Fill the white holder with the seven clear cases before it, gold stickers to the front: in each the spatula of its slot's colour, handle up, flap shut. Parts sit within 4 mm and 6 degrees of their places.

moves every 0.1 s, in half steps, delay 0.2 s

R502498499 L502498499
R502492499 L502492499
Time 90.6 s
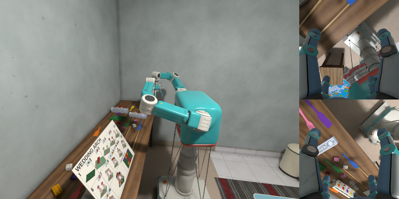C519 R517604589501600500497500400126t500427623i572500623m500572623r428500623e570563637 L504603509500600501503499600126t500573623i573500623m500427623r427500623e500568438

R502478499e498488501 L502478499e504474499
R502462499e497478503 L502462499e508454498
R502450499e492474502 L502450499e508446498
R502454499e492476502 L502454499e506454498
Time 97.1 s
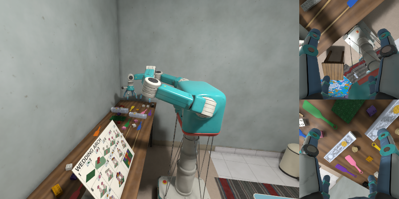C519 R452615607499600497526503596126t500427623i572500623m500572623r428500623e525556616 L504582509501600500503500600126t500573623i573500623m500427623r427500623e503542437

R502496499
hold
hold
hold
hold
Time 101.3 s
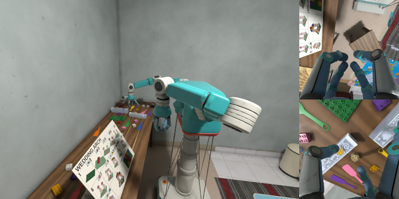C519 R453640608500600500526500597054t500466623i596500608m500533623r404500608e523568615 L516582395500600500564500577020t500520622i513500621m500487621r487500621e572540351

Lt500488494i483500491m500517491r517500491
Lt500499500i501500501m500499501r499500501
hold
hold
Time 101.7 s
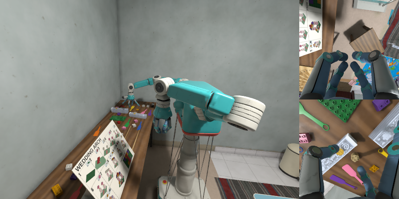C519 R452640608500600500526500597054t500466623i596500608m500533623r404500608e523568615 L516582393500600500565500576010t500514620i509500619m500491619r491500619e575538351

L502496501
L502494501
hold
Li501500500m500499500r499500500
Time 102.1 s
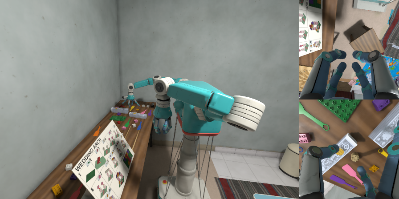C519 R452640608500600500526500597054t500466623i596500608m500533623r404500608e523568615 L516581393500600500565500576022t500518623i517500623m500483623r483500623e575538351

hold
R502498499
R502514499
R502534501
R502554501502502499500
R502566501
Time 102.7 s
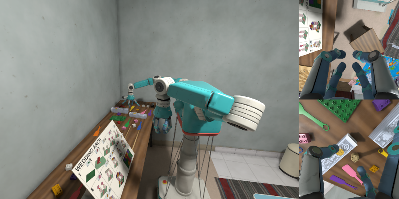C519 R453642608499600500526500597054t500466623i596500608m500533623r404500608e523569615 L517581393500600500565500576023t500518623i518500623m500482623r482500623e575538351

R502562499
R502550499
R502540499
R500536500
